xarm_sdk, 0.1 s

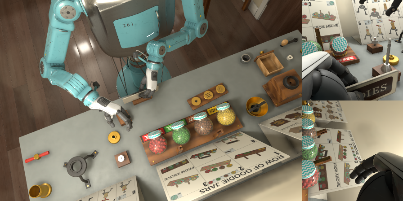R 511 -220 1042, 64 3 -76, 51 73 46, 68, tips 15 5 124, 21 89 126, 4 88 126. L 363 -94 905, 7 -62 -78, -100 0 -8, 0, tips 16 -38 123, 21 -52 124, 4 -51 125. Base. Camera 757 -143 1853, -34 8 -94, 37 93 -6
right.set_servo_cartesian([510.8, -219.8, 1042.1, 149.2, 27.2, 129.9])
right.set_gripper_position(606)
right.move_thumb(15.0, 5.0, 124.4)
right.move_index(20.8, 88.7, 125.6)
right.move_middle(4.1, 88.2, 125.7)
left.set_servo_cartesian([362.8, -93.8, 905.3, -174.1, -38.0, -93.5])
left.set_gripper_position(0)
left.move_thumb(15.8, -38.5, 123.4)
left.move_index(20.7, -51.8, 124.2)
left.move_middle(4.0, -51.1, 125.2)
base.move(0.0, 0.0, 0.0)

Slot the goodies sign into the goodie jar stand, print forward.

right.set_servo_cartesian([510.7, -219.7, 1042.4, 149.2, 27.2, 129.9])
right.set_gripper_position(612)
right.move_thumb(15.2, 5.1, 124.5)
right.move_index(20.7, 88.9, 125.6)
right.move_middle(4.2, 88.4, 125.7)
left.set_servo_cartesian([365.3, -78.7, 947.4, -172.7, -37.9, -94.3])
left.move_thumb(18.0, -62.7, 112.4)
left.move_index(19.7, -37.6, 117.1)
left.move_middle(5.0, -41.9, 120.1)
base.move(0.1, 0.1, 0.0)
